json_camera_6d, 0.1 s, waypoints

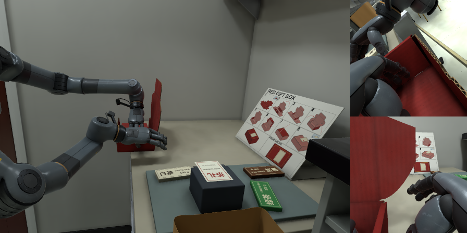R -98 108 917, 36 53 77, 93 -21 -29, 96, tips 16 -12 122, 29 106 123, 6 107 125, -18 107 121. L -191 99 1030, -4 98 19, -22 -19 96, 96, tips 17 13 122, 29 -105 123, 6 -106 125, -18 -107 121. Base. Camera 1275, 5 -96 -27
{"right": {"position": [-0.098, 0.108, 0.917], "rotation": [-0.010, -0.824, 0.566, 0.932, -0.212, -0.293], "gripper": 0.096, "thumb": [0.016, -0.012, 0.122], "index": [0.029, 0.106, 0.123], "middle": [0.006, 0.107, 0.125], "ring": [-0.018, 0.107, 0.121]}, "left": {"position": [-0.191, 0.099, 1.030], "rotation": [-0.975, 0.001, -0.223, -0.219, -0.194, 0.956], "gripper": 0.096, "thumb": [0.017, 0.013, 0.122], "index": [0.029, -0.105, 0.123], "middle": [0.006, -0.106, 0.125], "ring": [-0.018, -0.107, 0.121]}, "base": [0.000, 0.000, 0.000]}

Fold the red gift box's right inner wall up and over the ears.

{"right": {"position": [-0.100, 0.106, 0.924], "rotation": [-0.008, -0.825, 0.566, 0.932, -0.211, -0.294], "gripper": 0.096, "thumb": [0.018, -0.013, 0.122], "index": [0.029, 0.106, 0.124], "middle": [0.006, 0.107, 0.125], "ring": [-0.018, 0.108, 0.121]}, "left": {"position": [-0.187, 0.107, 1.015], "rotation": [-0.975, 0.002, -0.222, -0.217, -0.210, 0.953], "gripper": 0.096, "thumb": [0.016, 0.014, 0.121], "index": [0.029, -0.106, 0.123], "middle": [0.006, -0.109, 0.124], "ring": [-0.018, -0.107, 0.121]}, "base": [0.000, 0.000, 0.001]}
